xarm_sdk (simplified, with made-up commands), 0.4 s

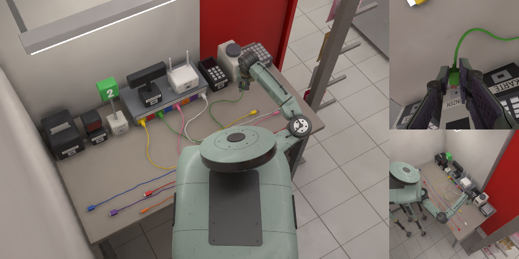R 750 -82 85, 19 0 -98, -2 100 0, 16. Base. Camera -577 99 1771, 54 2 -84, 3 -100 -1
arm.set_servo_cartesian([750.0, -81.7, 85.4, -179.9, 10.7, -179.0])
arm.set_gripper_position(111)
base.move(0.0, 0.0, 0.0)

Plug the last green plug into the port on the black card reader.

arm.set_servo_cartesian([729.3, -32.5, 69.7, -180.3, 10.9, -162.4])
arm.set_gripper_position(0)
base.move(0.2, 0.2, 0.0)
